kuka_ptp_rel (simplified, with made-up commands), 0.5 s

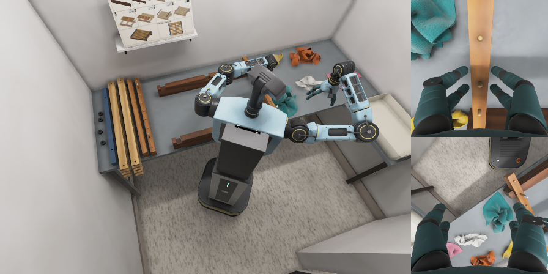R joints 145 80 -117 117 -69 110 128, 363 -350 315, 0 0 -100, 0 100 0, 112, tips 19 -66 131, 19 66 131, -19 66 131, -19 -66 131. L joints 82 -3 -85 52 80 -89 0, 544 -38 103, 0 -1 -100, -59 81 0, 38, tips 19 28 131, 19 -27 130, -19 -27 131, -19 28 131. Torso joints 680. Base. Camera -551 38 1245, 45 13 -88, 31 -95 2

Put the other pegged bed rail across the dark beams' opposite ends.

R: PTP_REL {A1 0.00, A2 -0.14, A3 0.02, A4 0.01, A5 0.08, A6 -0.03, A7 0.12}
L: PTP_REL {A1 2.52, A2 16.00, A3 2.90, A4 21.91, A5 2.72, A6 -5.50, A7 5.13}
L: GRIP(36.5)
L: SET_thumb({thumb_x 0.0, thumb_y -0.9, thumb_z 0.0})
L: SET_index({index_x 0.0, index_y 0.2, index_z 1.0})
L: SET_ring({ring_x 0.0, ring_y -0.9, ring_z 0.0})
